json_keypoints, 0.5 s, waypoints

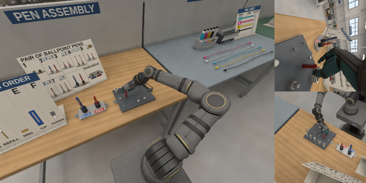R 487 -30 69, 47 9 -88, 0 99 11, 15, tips 12 20 104, 13 59 106, 5 37 62. Base. Camera 10 123 614, 60 -29 -74, -44 -90 0
{"arm": {"points": [430.9, -41.1, 173.9, 487.2, -47.0, 66.7, 487.2, -12.6, 70.4], "thumb": [12.3, 20.5, 104.5], "index": [13.0, 58.7, 105.7], "middle": [5.4, 36.7, 62.0]}, "base": [0.0, 0.0, 0.000]}

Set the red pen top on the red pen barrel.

{"arm": {"points": [431.1, -41.1, 162.4, 487.3, -46.2, 55.3, 487.4, -14.3, 58.6], "thumb": [13.3, 23.5, 104.5], "index": [13.0, 55.7, 105.7], "middle": [5.4, 36.7, 61.9]}}
